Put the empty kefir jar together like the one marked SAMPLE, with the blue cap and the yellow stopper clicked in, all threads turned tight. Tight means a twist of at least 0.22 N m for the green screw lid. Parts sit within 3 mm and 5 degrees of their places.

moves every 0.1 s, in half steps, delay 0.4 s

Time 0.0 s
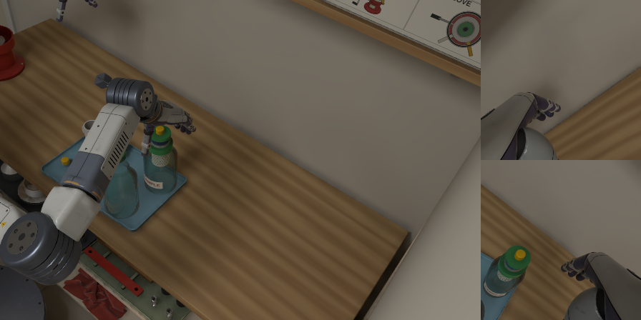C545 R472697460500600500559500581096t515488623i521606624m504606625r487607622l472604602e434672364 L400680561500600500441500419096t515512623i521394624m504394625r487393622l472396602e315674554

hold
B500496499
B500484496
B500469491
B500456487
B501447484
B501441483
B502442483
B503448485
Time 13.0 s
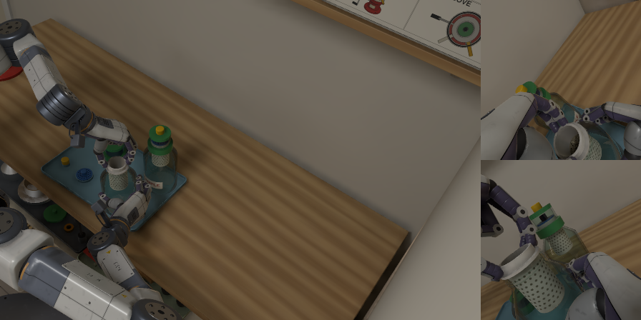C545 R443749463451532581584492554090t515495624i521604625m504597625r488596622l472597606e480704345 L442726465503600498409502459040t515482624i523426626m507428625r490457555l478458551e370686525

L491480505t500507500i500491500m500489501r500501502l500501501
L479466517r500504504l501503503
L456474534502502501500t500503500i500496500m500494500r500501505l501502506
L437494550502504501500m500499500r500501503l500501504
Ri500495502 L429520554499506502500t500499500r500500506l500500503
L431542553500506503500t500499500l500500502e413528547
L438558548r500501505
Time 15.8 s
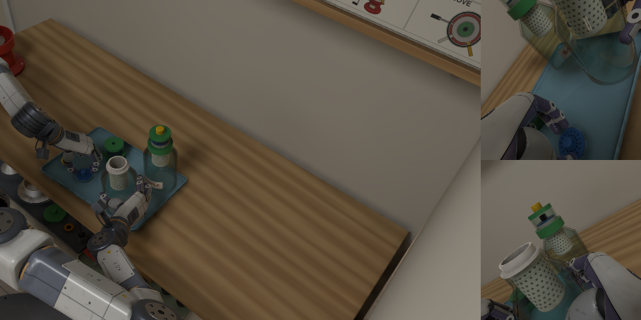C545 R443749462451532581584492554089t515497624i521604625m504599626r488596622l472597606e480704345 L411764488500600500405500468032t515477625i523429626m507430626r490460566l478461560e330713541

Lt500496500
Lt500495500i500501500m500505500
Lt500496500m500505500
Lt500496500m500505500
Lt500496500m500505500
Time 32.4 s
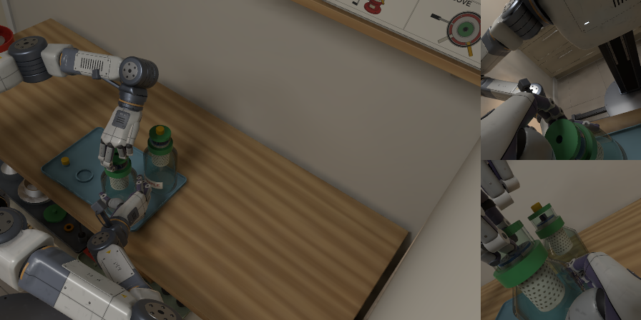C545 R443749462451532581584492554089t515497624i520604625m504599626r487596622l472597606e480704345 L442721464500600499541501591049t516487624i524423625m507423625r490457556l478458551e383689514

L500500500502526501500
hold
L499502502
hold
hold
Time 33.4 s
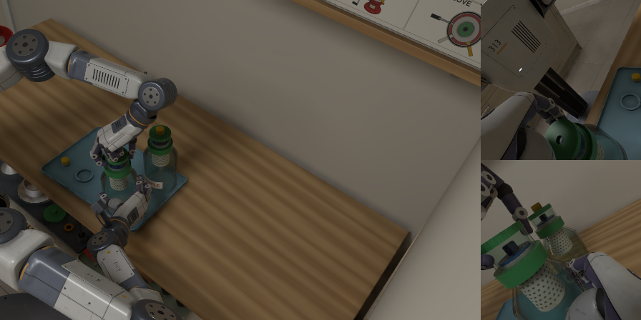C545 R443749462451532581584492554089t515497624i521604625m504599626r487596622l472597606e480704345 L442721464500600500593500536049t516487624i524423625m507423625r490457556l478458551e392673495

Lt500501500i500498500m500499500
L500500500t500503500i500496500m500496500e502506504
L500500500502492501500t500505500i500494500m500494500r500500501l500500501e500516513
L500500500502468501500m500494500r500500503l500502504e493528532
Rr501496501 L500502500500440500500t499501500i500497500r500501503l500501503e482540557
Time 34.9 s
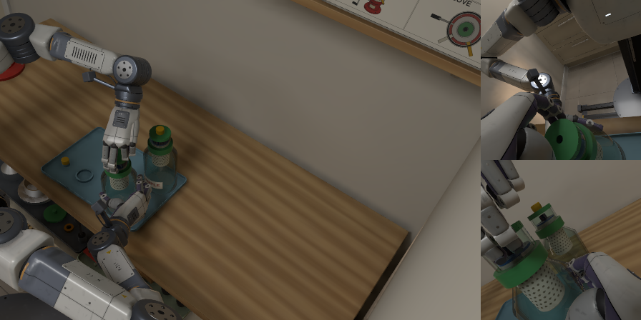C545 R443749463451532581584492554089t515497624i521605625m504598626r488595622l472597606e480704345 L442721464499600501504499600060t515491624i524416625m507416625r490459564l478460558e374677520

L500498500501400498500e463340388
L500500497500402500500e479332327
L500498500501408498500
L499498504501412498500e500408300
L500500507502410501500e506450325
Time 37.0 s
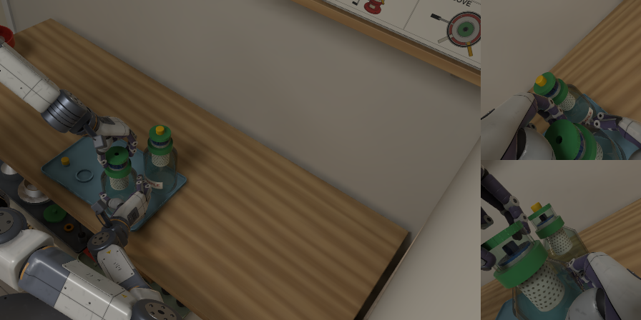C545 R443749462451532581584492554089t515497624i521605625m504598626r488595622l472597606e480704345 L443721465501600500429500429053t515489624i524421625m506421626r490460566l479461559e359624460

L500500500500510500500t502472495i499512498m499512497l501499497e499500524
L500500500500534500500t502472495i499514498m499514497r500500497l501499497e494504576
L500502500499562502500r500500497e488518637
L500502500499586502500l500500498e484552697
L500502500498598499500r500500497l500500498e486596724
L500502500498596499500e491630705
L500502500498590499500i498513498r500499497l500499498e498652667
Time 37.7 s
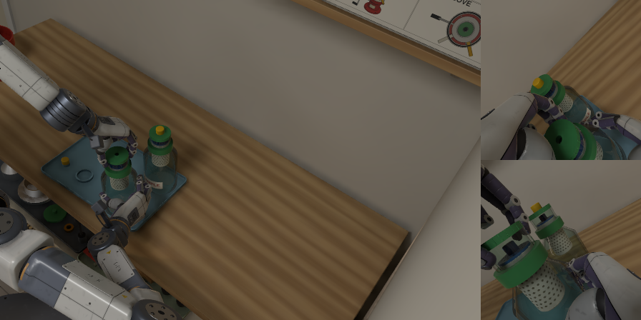C545 R443749462451532581584492554089t515497624i521605625m504599626r488595622l472597606e480704345 L443721464500600500422500437049t515487624i524422625m506422625r490460563l479460556e358624467

L500502500500586500500e504650622
L500502500500584500500
L500502500499582502500r499499498l500499498
L498504499499586502500
L498504499499592502500
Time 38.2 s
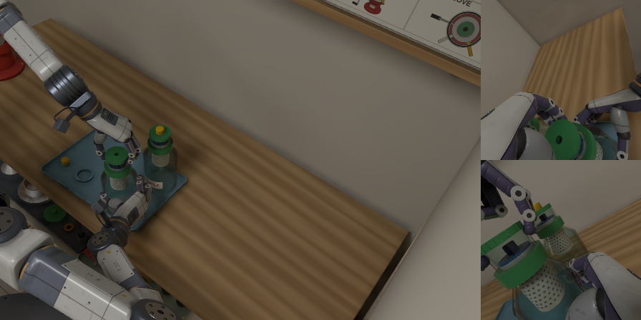C545 R443749462451532581584492554089t515497624i521605625m504598626r488595622l472597606e480704344 L443722464500600499401500514049t515487624i524423625m505423625r491460559l479460553e355649517

L498504499499600502500t499473494r500498499e558576487
L500504497500604500500
L500504497500606500500
L500502497500608503500e583522435
L500504497500608503500e576482425
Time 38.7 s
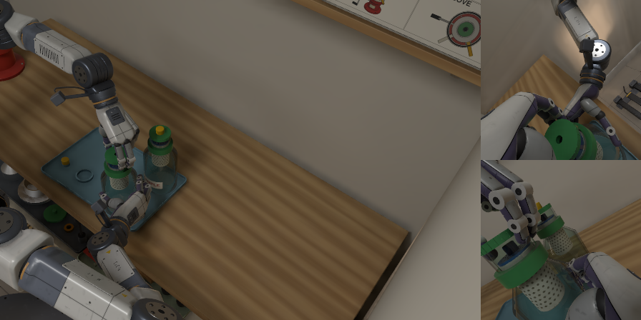C545 R443749463451532581584492554089t515497624i521605625m504599626r488596622l472597606e480704345 L442722464500600500440500580049t516487625i524422625m505423625r490458556l478458551e362679529

L500504497502608501500e569458417
L498502499503608500500e563462415
L498502499504604501500e556466414
L500502497503588502500e540456422
L500502497503566502500e523442434
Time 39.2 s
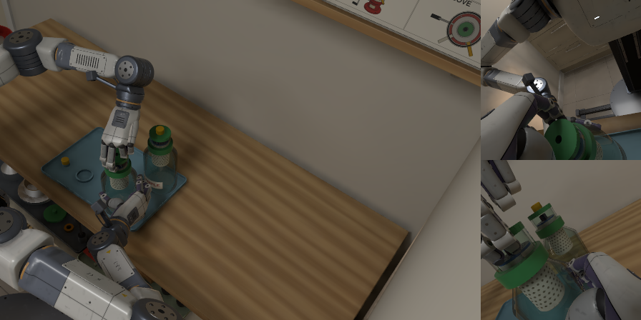C545 R443749463451532581584492554089t515497624i521605625m504599626r488596622l472597606e480704345 L442722464500600499531501595049t515486624i524422625m505422625r490457556l478458551e380687517

L501502498503538500500
Le503476480
hold
hold
L500500497t500480497i499510499m501510498
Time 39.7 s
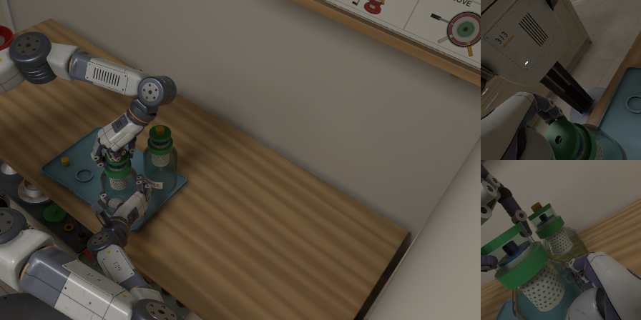C545 R443749463451532581584492554089t515497624i521605625m504599626r488596622l472597606e480704345 L442722465500600499591501541049t514487624i523422625m505422625r490457556l478458551e391676498

Lt500493500i500503500m500504500
Lt500501500i500499500m500499500
L501500498502496501500t500503500i500497500m499497500
L501500498502472501500t500504500i500495500m500495500e495518519
L500500497503444500500i500494500m500494500r500502504l500502504e483534548
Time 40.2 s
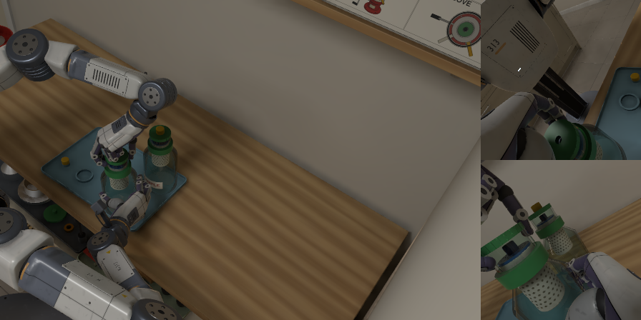C545 R443749463451532581584492554089t515497624i521605625m504598626r488595622l472597606e480704345 L442722465500600500593500536049t514487624i524422625m506422626r490457556l478458551e392673496

L500500500501420498500t501502500i500496500m501496500l500501503
L500498500500404500500t501500500r500502507l501502506
L498498499500396500500r500500504l500501503e441510580
L500498497500396500500t500499500r500500503l500500502
L501500498498394499500r500500502l500500502e424482570
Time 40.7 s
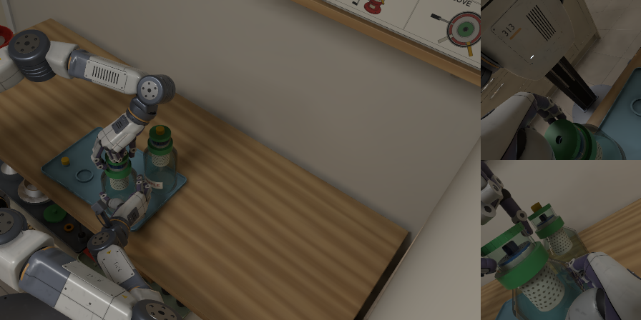C545 R443749463451532581584492554089t515497624i521605625m504598626r488595622l472597606e480704345 L442722464500600501580500560060t514492624i524416625m505416626r490458558l478459552e390677500

L501498498498394499500r500500502
L500498500498394499500r500500502e418442541
L500498500498394499500r500500502l500500502
L501498498500394497500e431392488
L501498498500398497500r500501501
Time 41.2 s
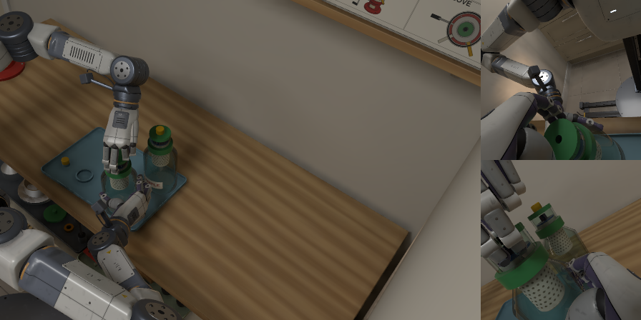C545 R443749463451532581584492554089t515497624i521605625m504598626r488595622l472597606e480704345 L442722464499600501498499600060t515491624i524415625m506416626r490459563l478460557e374678519

L501498498500414500500l501500501e464368422
L498500499500436500500
L500500503501464498500
L500500503
hold
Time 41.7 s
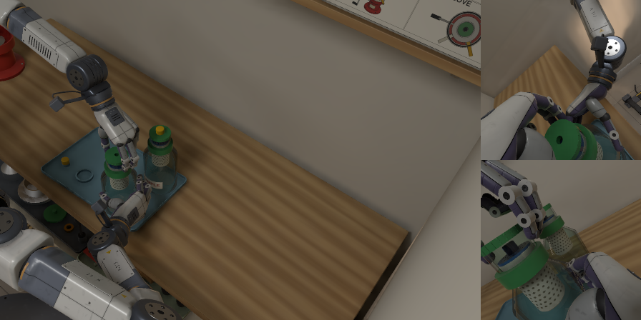C545 R443749463451532581584492554089t515497624i521605625m504599626r488596622l472597606e480704345 L443722464499600499418500557060t515491624i524415625m506416626r490460566l478461559e356655520

hold
Lt500495500i500505500m500505500
hold
Lt500495500i500505500m500505500
Lt500501500i500505500m500506500
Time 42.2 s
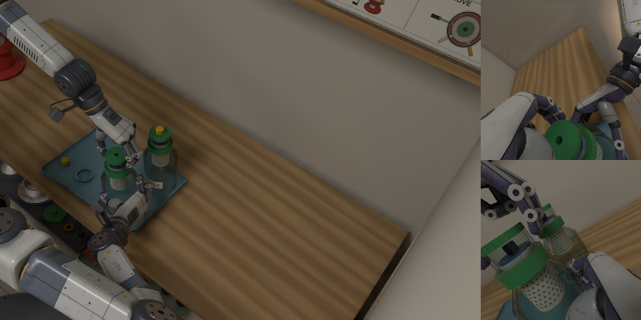C545 R443749463451532581584492554089t515497624i521605625m504598626r488595622l472597606e480704345 L443722464500600499407500538060t515491624i524415625m506416626r490460566l479461560e354640508

Lt500501500i500505500m500506500
Lt500499500i500501500m500501499
Lt501487499i500503499m500503498r500500499l500500499
Lt501476497i499507499m500507497r500500497l500500497
L500500500500504500500t502471495i499512498m500512497
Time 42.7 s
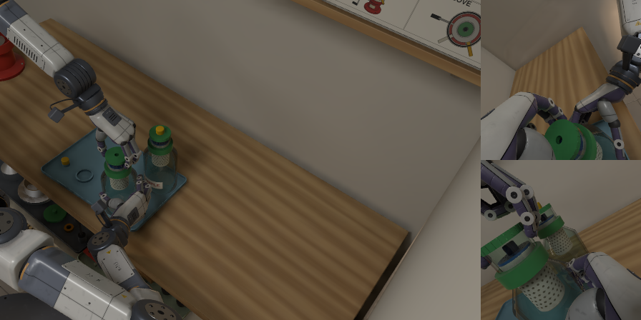C545 R443749462451532581584492554089t515497624i521605625m504598626r488596622l472597606e480704345 L443722464500600499407500538053t515490624i524421625m506422626r490460566l479461560e354640508

L500500500500526500500t502473495r500500497
L500502500500554500500t502473495i499514498m500514497r500500497l501499498e515592579
L500502503500574500500l501499498
L499502502500586500500r500500497l501499498e539620558
L498502499499592502500r500500497l500500498
L500502497499592502500e562588502
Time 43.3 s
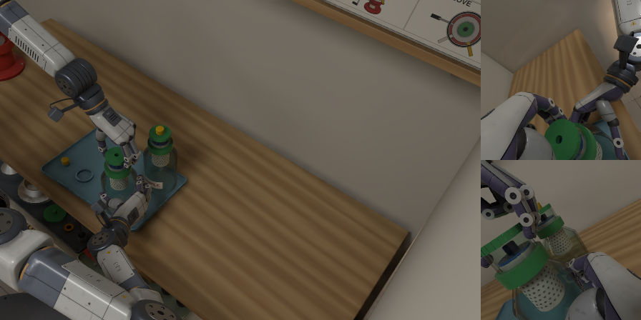C545 R443749462451532581584492554089t515497624i521605625m504599626r488596622l472597606e480704345 L442722464500600500411500545049t515487624i524422625m506422625r490460563l479461557e354644512

L500502500500592500500r500499497l500500498
L498502499500590500500e567544466
L498502499500578500500l500499498
L498502499500564500500
L500502500502550501500r499499499
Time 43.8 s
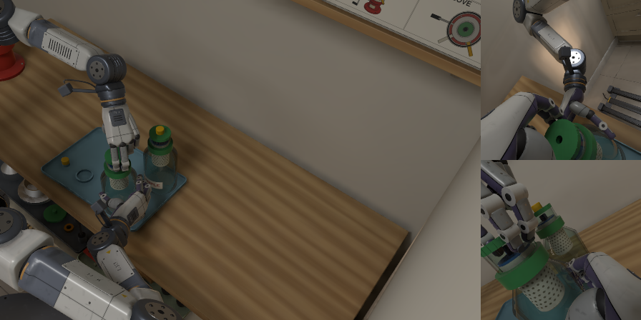C545 R443749463451532581584492554089t515497624i521605625m504598626r488595622l472597606e480704345 L442722464499600500466500594049t516487624i524422625m506423625r490460559l479460554e365672525

L500502500502540501500e532504469
L500500500502524501500
Lt499472495r500498499l500499499
hold
hold
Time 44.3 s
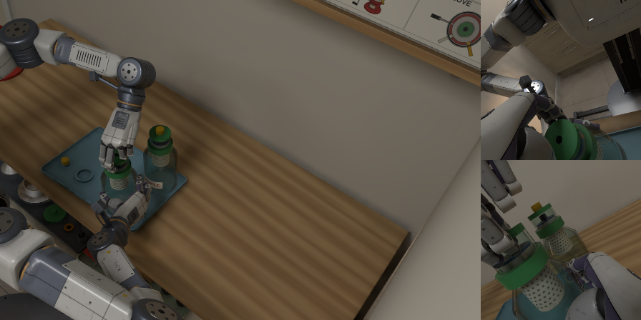C545 R443749463451532581584492554089t515497624i521605625m504598626r488595622l472597606e480704345 L442722464499600500531501595049t516487624i524422625m506423625r490459557l478459552e379681516

L497502500500536500500
L499502502500568500500e541504451
L501502498500552500500t497473494m501512497
L500502500502522501500t492473494
L498502503t488473494
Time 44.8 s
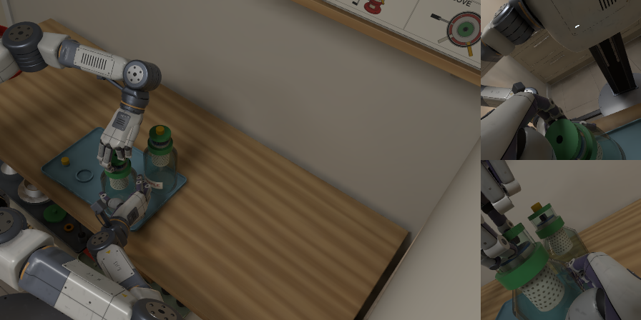C545 R443749463452532581584492553089t515497624i521605625m504598626r488595622l472597606e480704345 L442722464499600500540500592049t517487625i524422625m506423625r490457556l478458551e381680513

hold
L500502500500506500500t487473494
L500502500500518500500t486473494
L499502502500530500500
L499502502500526500500t484473493
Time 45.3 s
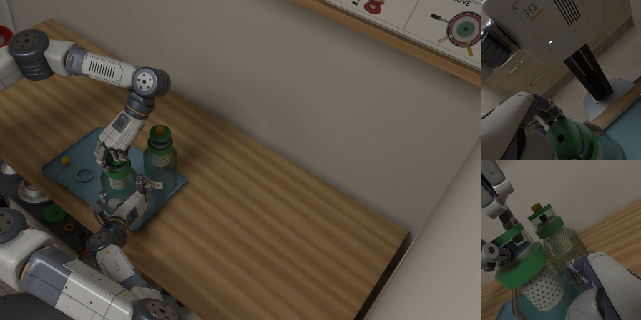C545 R443749463452532582585491553089t516497624i521605625m504598626r488595622l472597606e481704345 L442722464499600500567500575048t523486625i523422625m505424625r490457556l478458551e387681507

hold
Rt497531499i499492502r501496501
hold
Lt493480497i500510499m501508498
Lt495493500i500504500m501503500
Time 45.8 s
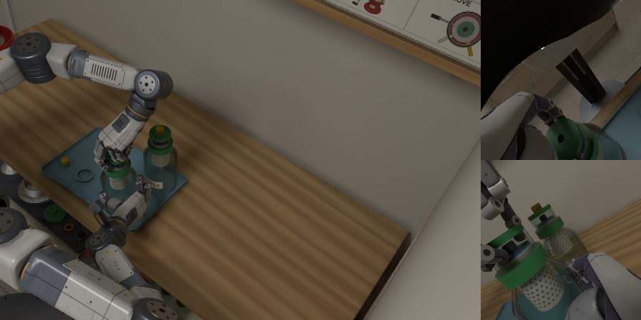C545 R443749463453532582585491552089t517497625i521605625m504598626r488595622l472597606e481705346 L442722464499600500575500566048t523486625i523422625m504425625r490457556l478458551e389682504

Rt496531500i500491503m500491500r500498500 L499500502t500501500i500499500m500499500
Lt499503500i500497500m500497500
L498496503t499505500i500495500m500495500
L488480509500492500500t495505500i500494500m502492500r500502504l501502503
L474468518500476500500t494502500i500497500l501503504e464478540
L452488536500452500500t494500500m502496500r500502507l500502504e431484580
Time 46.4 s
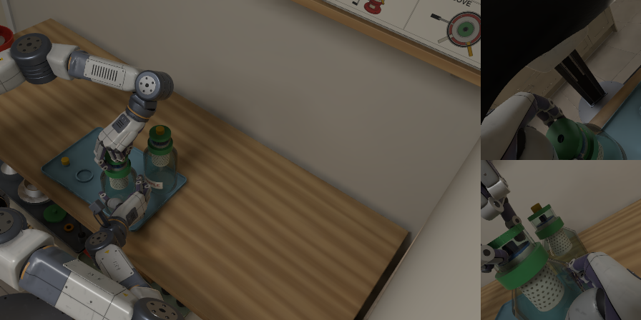C545 R443749463453532582585491552089t516497624i521605624m504598626r488595622l472597606e481705346 L442722464499600500576501565050t524488625i523421626m503424625r490457556l478458551e389682504

L435518548500432500500t496499500m501500500r500500504l501502504e396500609
L427542555500422500500r500500503e379512611
L430552552498422499500t498499500r500500502l501501503e369518598
L434558550498422499500r500500502e364520582
L436560547497422500500r500500502e364520565
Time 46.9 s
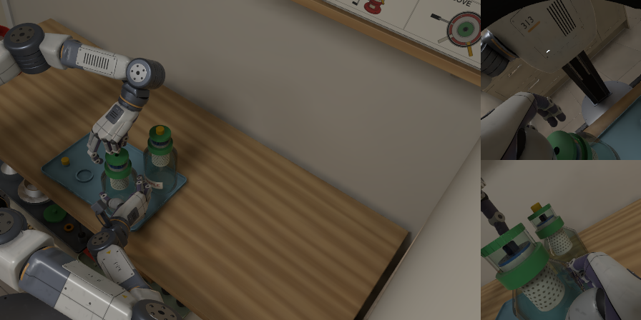C545 R443749462451532581584492553089t515497625i521604625m504599625r488596622l472597606e480704345 L437718468500600501564500577061t518492625i523416625m505415625r490459560l479460554e381679513

L436562547500420500500r500500502l500500501e361514549
L436562547500422500500e366508533
L437562545498424499500r500501501l500499501e369506520
L437564545498422499500e373504508
L441560543500426500500
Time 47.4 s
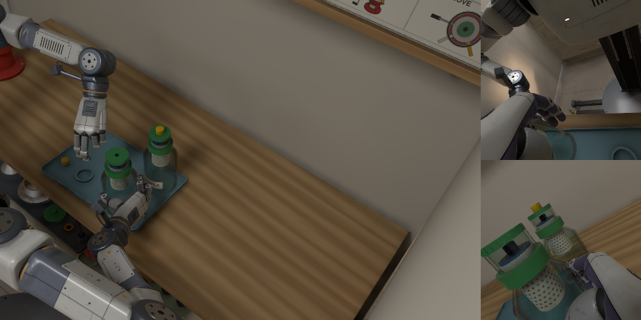C545 R443749462451532581584492554089t515497625i520605625m504599625r488596622l472597606e480704345 L419732482500600500498500600060t515491625i523416625m506416625r490459564l479462558e347683537

L445556539500432500500
L457542530501446498500
L470528522500462500500
L485514513502480501500
L495506504502494501500
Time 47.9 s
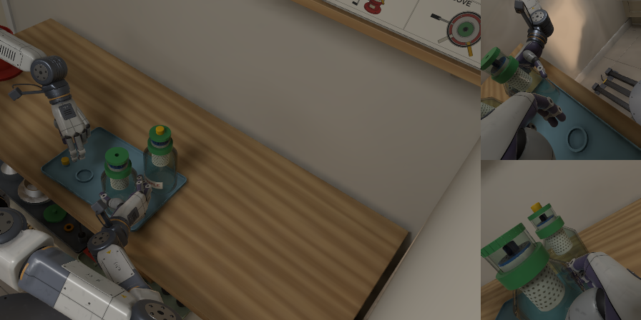C545 R443749462451532581584492554089t515497625i520605625m504599625r488596622l472597606e480704344 L402749494499600500433500575060t515491625i523416625m506416625r490460566l479461559e313684541

hold
L500500500500500500500
L500502500t500495500i501505500m500506500
L500520500t500489500i501512500m500512500e506500502
R500500500 L500538500t500489500i500512500m500512500
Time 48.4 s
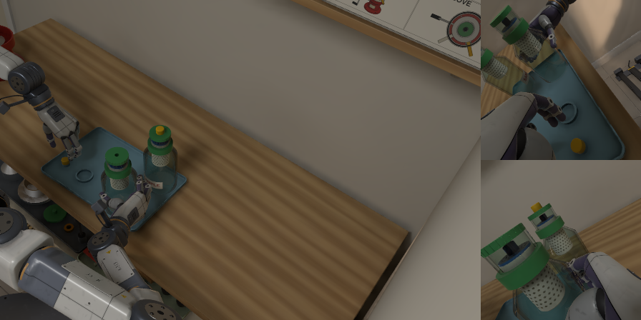C545 R443749462451532581584492554089t515497625i520605625m504599625r488596622l472597606e480704345 L395755499500600500414500551060t515491625i523416625m506416625r490460566l479461559e301685540

L502542501t500490500i500505500m500505500
Rt499530499i501492502m500489500r500496501 L502536501t500497500i500504500m500504500
L500520500t500497500
L498506499t500496499i500505499m500504499
Lt500499500i500501500m500501500
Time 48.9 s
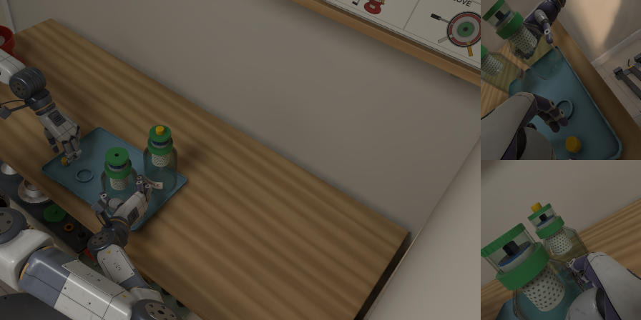C545 R443749462451532581584492554089t515497625i520605625m504599625r488596622l472597606e480704345 L395761498500600500414500551039t515481625i524427626m506427626r490460566l479461559e303686540

Lt500499500
Lt500496500i500504500m500504500
Lt500495500m500505500
Lt500495500i500505500m500505500
Lt500495500i500505500m500505500
Lt500496500i500504500m500505500
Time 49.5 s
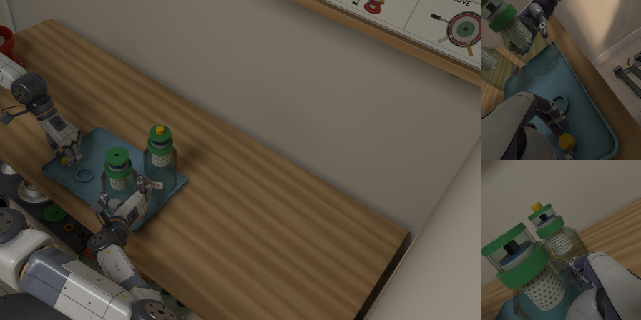C545 R443749462451532581584492554088t515498624i521604625m504600625r487597622l472597606e480704345 L395764498500600500414500551032t515477624i524430625m506430625r490460566l479461559e304688540

Lt500496500i500505500m500505500
Lt500498500i500505500m500505500
Lt500500499i500505500m501500500
Lt500494498i499502499m500503498
Lt501485496i499504498m500505497r500500498l500500498
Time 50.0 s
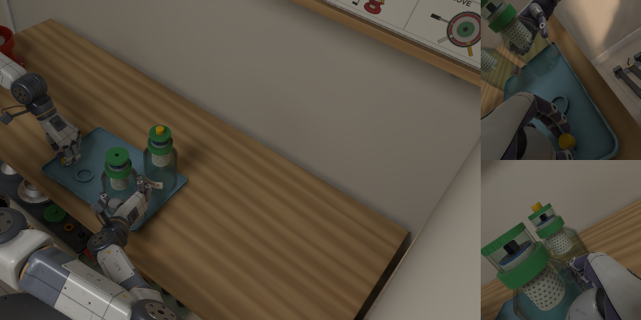C545 R443749462451532581584492554088t515498624i521604625m504600625r487597622l472597606e480704345 L395764498500600500414500551018t515470625i524437625m506437625r490460566l479461559e304688540

Lt502480494i498506497m499509496r500500497
Lt501485496i499505498m500507497l501500497
Lt501486496i499507498r500500497
L500492500m500508497r500500497l501499498
L503478500500498500500l500500498
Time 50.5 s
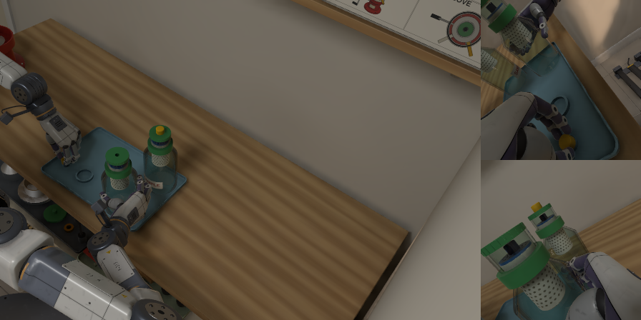C545 R443749462451532581584492554088t515499624i521604625m504600625r487597622l472597606e480704345 L395764498500600500414500551015t515469624i524440625m506439625r490460566l479461559e304688540

L508452496500494500500t501485496i498507498r500500497l500500498
L516430489500488500500t501484495l500500498e502460494
L529414479500480500500r500499497l500499498e519444492
L542408469500476500500i498508497m500509496l500499498e537436491
L551410463500474500500t502484494l500499498e553432487
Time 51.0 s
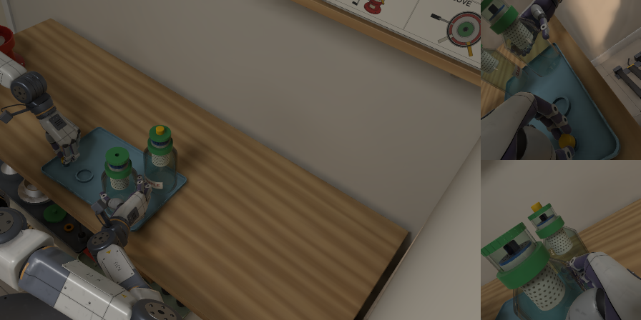C545 R443749462451532581584492554088t515499624i521604625m504600625r487597622l472597606e480704345 L395762498500600500414500551013t515468624i524440625m506439625r490460561l479460555e303687540

L556414460500472500500t502483494r499499498e562428482
L560420455500472500500m499509496l500499499e570428475
L564424453500472500500t502482494r499499499l500499499e574428469
L568428451500472500500r500498499e578430461
L572430449498472499500i499509497e579430453
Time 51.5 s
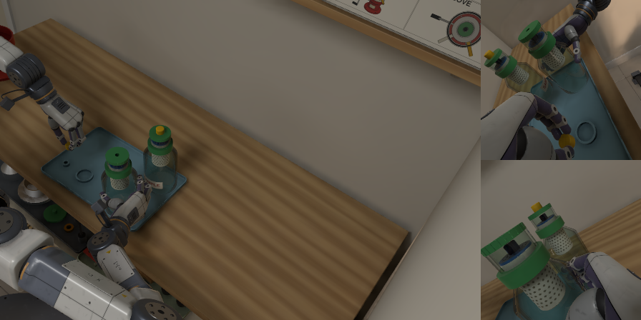C545 R443749463451532581584492554088t515499624i521604625m504600625r487597622l472597606e480704345 L404740493500600500406500535013t515468624i523440625m507439625r491459558l479459552e310673538

L571436446498474499500t502481494m500510496e580436445
L574442446500474500500e580440438
L576456445500474500500
L573468445500474500500
L559488457501480498500
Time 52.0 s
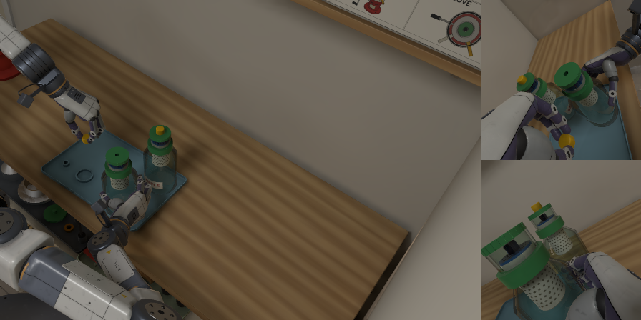C545 R443749463451532581584492554088t515499624i521604625m504600625r487597622l472597606e480704345 L421721480500600500400500510013t515468624i523440625m506439625r490457556l478458551e330654529

L542502472501486498500
L521506486
hold
hold
hold
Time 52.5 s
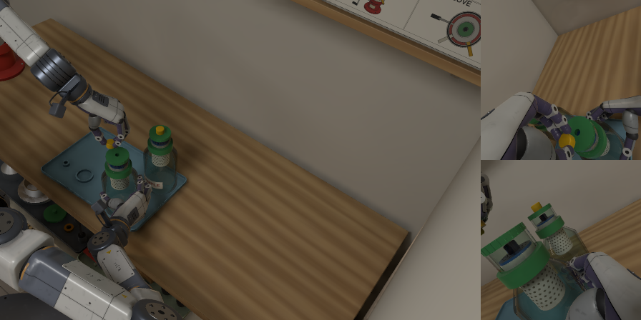C545 R443749462451532581584492554088t515499624i521604625m504600625r487597622l472597606e480704345 L440710466499600500401499487013t515467624i524440625m506439625r490457556l478458551e351642513

L500506500501500498500
L502510501504500498500
L500510500504500498500e502492491
L500510500
L500510500
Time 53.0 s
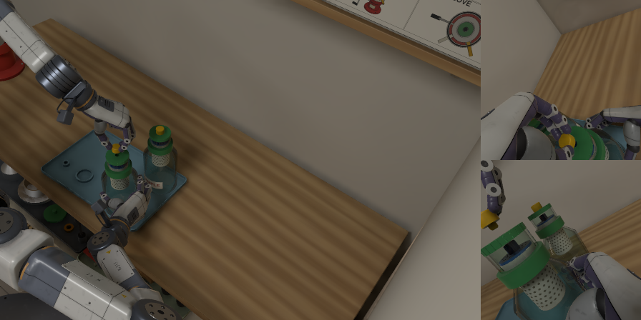C545 R443749462451532581584492554088t515499624i521604625m504600625r487597622l472597606e480704345 L442711464500600500401500484013t515467624i524440625m506439625r490457556l478458551e354642511

L500512500
hold
hold
hold
L499510502t502475490i497512495m499513494
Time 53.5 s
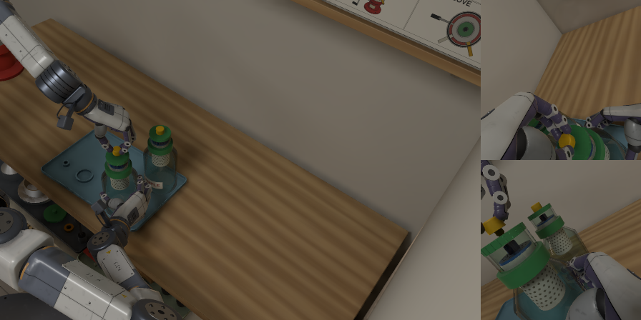C545 R443749462451532581584492554088t515499624i521604625m504600625r487597622l472597606e480704345 L442714465501600502401501484013t515467624i524440625m506439625r490457556l478458551e355641509

L500518500t502474489i497513495m499514493
L500524500
R500500500500500500500t499528500i501492503m501487501r500496500 L499532502t503474489m500513494
L499532502
L500528503
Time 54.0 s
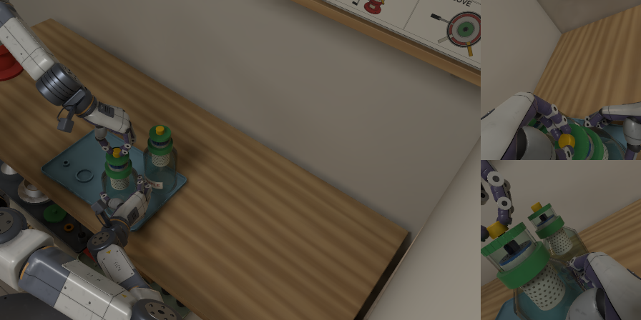C545 R443749462451532581584492554088t515499624i521604625m504600625r487597622l472597606e480704345 L442715464501600502401502484012t515467624i524440625m505440625r490457556l478458551e355642510

L500518503
L499506502
L500498503e495496496
L500494503e495494496
L499494502
